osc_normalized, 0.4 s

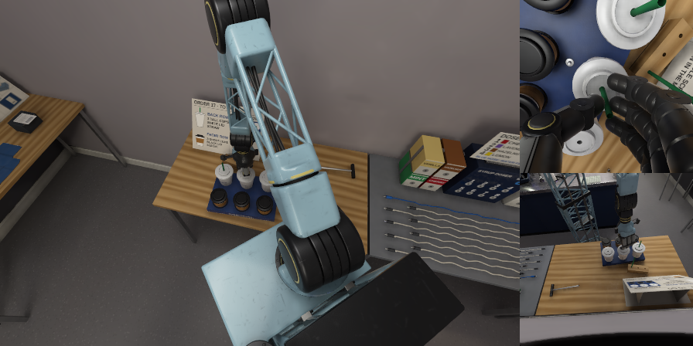R 606 -91 195, 12 -6 -99, 93 -34 14, 4, tips 0 -14 176, 30 9 178, 0 13 179, -30 10 178. Base. Camera 1 170 1177, 47 -26 -84, -49 -87 0

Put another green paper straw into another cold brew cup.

[0.000, 0.000, 0.000, 0.000, 0.000, 0.000, 0.91, 0.000, -0.019, 0.001, 0.000, 0.008, 0.003, 0.000, 0.019, 0.003, 0.000, 0.007, 0.000, 0.000, 0.000, 0.000]
